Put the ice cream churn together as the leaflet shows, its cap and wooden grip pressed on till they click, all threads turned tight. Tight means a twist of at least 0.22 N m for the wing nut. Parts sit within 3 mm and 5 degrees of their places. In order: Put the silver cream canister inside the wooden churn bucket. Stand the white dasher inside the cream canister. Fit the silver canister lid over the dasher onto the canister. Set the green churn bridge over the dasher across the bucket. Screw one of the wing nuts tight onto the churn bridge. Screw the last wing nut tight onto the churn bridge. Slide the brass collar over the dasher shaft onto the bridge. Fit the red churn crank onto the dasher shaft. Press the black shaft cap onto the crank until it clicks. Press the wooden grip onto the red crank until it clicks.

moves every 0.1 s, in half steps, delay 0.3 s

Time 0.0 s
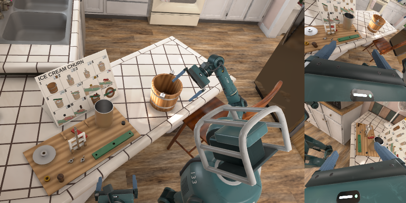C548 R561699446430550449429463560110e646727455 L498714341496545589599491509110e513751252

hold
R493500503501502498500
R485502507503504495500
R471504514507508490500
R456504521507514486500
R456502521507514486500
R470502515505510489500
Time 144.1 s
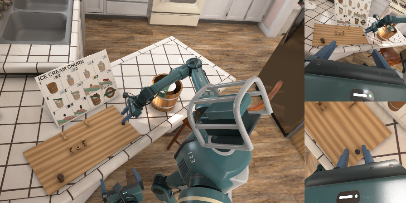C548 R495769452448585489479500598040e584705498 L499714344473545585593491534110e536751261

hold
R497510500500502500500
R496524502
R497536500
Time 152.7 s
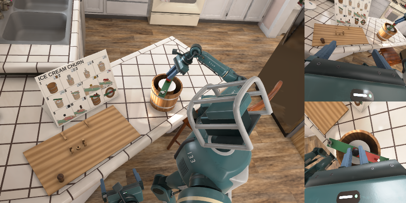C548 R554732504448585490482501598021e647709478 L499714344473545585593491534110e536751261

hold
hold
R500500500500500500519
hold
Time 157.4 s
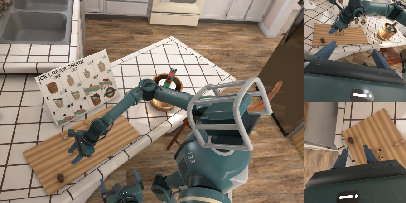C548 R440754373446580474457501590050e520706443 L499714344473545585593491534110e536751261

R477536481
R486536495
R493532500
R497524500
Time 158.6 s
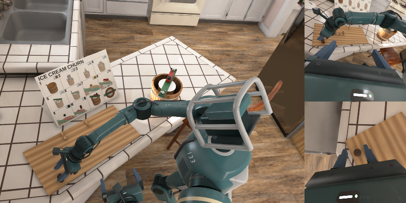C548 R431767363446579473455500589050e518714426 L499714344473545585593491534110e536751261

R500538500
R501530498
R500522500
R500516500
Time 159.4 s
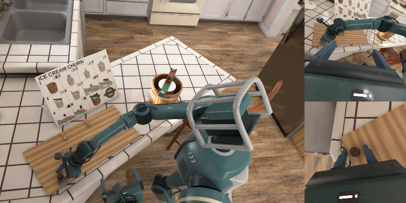C548 R430779364446579473455500589050e519720423 L499714344473545585593491534110e536751261

R500500500500500500460
R500500500500500500460
R500500500500500500464
hold
hold
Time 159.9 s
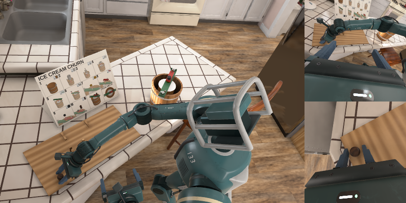C548 R430779364446579473455500589032e519720423 L499714344473545585593491534110e536751261

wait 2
R500486500
R500468503
R510448514
R522438528500502500500
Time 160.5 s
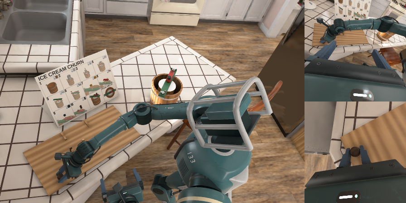C548 R430778364446579473455500589028e519720423 L499714344473545585593491534110e536751261

R541446550500506500500
R558460567500506500500e519466606
R566468580500508500500
R569468582498508499500
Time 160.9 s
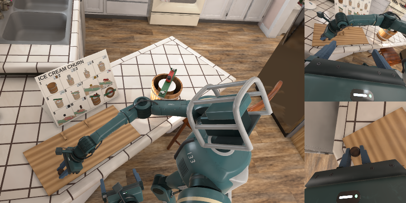C548 R434767368445579474457500590028e519713436 L499714344473545585593491534110e536751261

R569470582500508497500
R568470584501508498500
R568470584501508498500
R569470582500508500500e560476578
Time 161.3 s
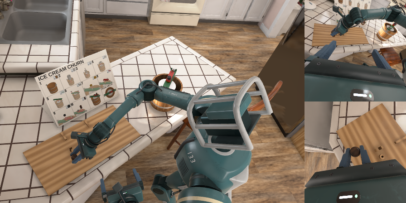C548 R448760385443579476462500592028e527708459 L499714344473545585594491534110e536751261

R568470581500508500500
R569470582500508497500
R568470584500508497500
R568470584501508498500
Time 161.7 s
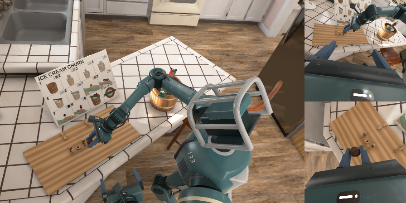C548 R462753403441578480468500595028e540703477 L499714344473545585594491534110e536751261

R569470582500508500500
R569468582500508500500
R568468584501508498500e607486543
R568470584501508498500e609484532
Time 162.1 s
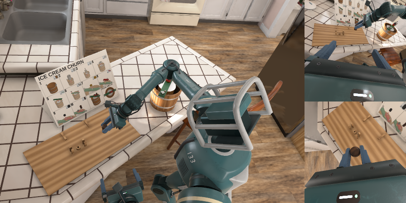C548 R477746421440579484473500596028e559701490 L499714344473545585594491534110e536751261

R568470581500508500500
R569470582498508499500
R568470584500508497500
R568468584501508498500
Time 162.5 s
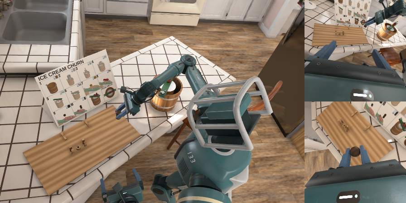C548 R492739439439578488479500598028e583698498 L499714344473545585593491534110e537751261

R568468584500508500500
R568470584500510500500
R568470584500510500500e597518470
R568468581501508498500e589522470
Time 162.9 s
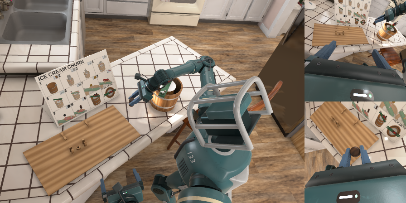C548 R507732456439579491485500599028e608700498 L499714344473545585594491534110e537751261

R569468582500508497500e579524467
R568468584500508500500
R567470583500508500500
R567470583500508500500
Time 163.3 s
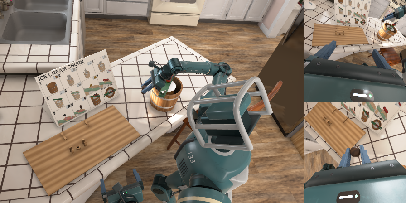C548 R522725474439579495492500600028e628704491 L499714344473545585594491534110e536751261

R568468584500508500500e535518474
R569468582501508498500e526518479
R568470581501508498500e521510483
R566470580500510500500e514504488
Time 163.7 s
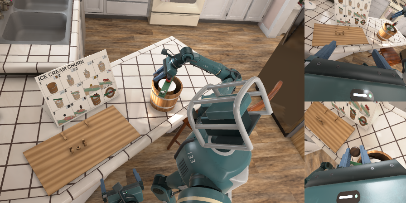C548 R537719492438578498498500600028e639708484 L499714344473545585593491534110e536751261

R562472575500510500500e507502493
R554480567
R541500550501506498500
R529518535
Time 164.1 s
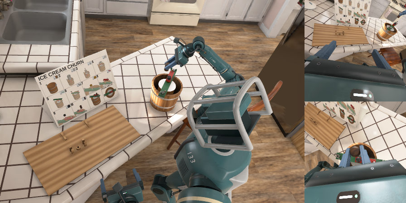C548 R551712510438579502504501600028e643709481 L499714344473545585593491534110e537751261

R515528520
R506530509
R500526503
R500516500
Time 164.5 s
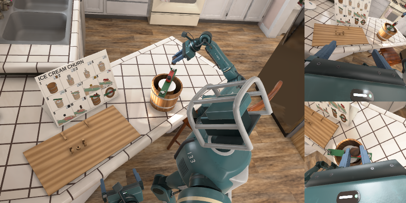C548 R560713519439579504507500600028e645710480 L499714344473545585593491534110e536751261

R498508499
R500506500
R500504500
hold
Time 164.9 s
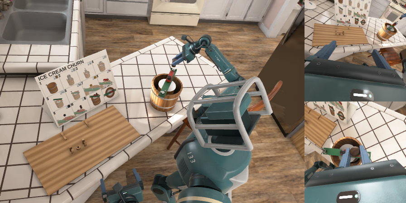C548 R560718520439579504507500600028e646711478 L499714344473545585593491534110e536751261

hold
R501510498497500500500
R501518498494500501500e503512495
R501520498494500501500
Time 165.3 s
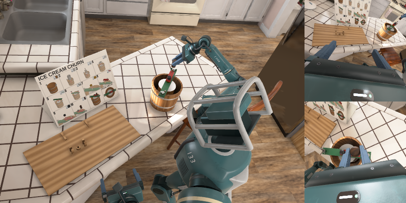C548 R560718520439579504507500600028e646711478 L499714344473545585593491534110e536751261

R501518498
R500518500
R500518500
R500516500
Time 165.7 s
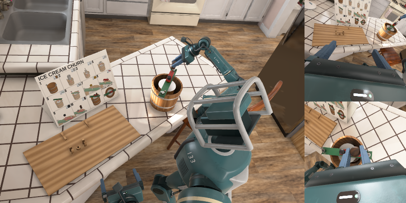C548 R560722520438579502507503600028e647712477 L499714344473545585593491534110e536751261

R501516498
R500518500
R500520497
R498522496
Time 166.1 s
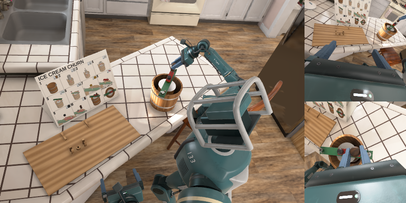C548 R560725520438579502507503600028e648713476 L499714344473545585593491534110e536751261

R497518498
hold
hold
R498512496
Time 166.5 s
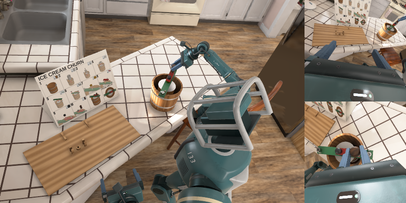C548 R560728520438578502507503600028e649713475 L499714344473545585593491534110e536751261

R498512496
hold
R498510496494500498500
R498510499490500500500
R500508500486500502500
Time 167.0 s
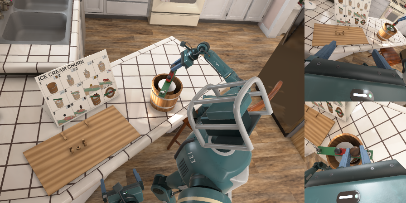C548 R560728520437578503508503600028e649714475 L499714344473545585593491534110e536751261

R502504501482502505500e490508508
R500502503482502505500
R500498503488502504500
R502504501
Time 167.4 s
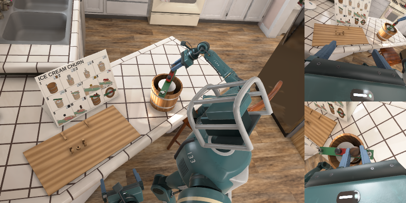C548 R561729521436576496508513599028e648714476 L499714344473545585593491534110e536751261

R500510500499500502500
R500514497
R500512497
R501508498
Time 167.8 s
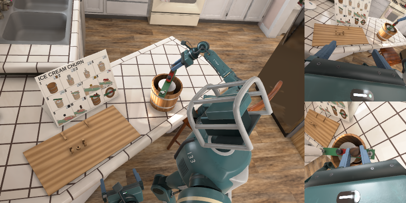C548 R561730521434575492509518598028e647715476 L499714344473545585593491534110e536751261

hold
hold
hold
R498508499
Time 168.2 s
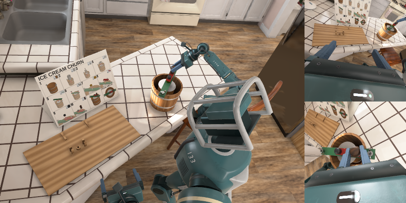C548 R561731521434574492509518598028e648715476 L499714344473545585593491534110e536751261

R497514498
R498518496
R498522496
R498522496
hold
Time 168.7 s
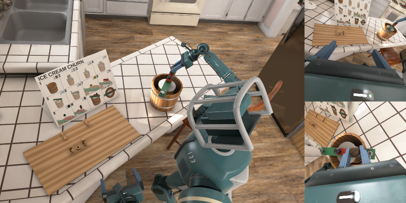C548 R561732521433574492509518598028e648716475 L499714344473545585594491534110e536751261

hold
R498512496
R498502499
R497498498502500494500
R498494496506500495500
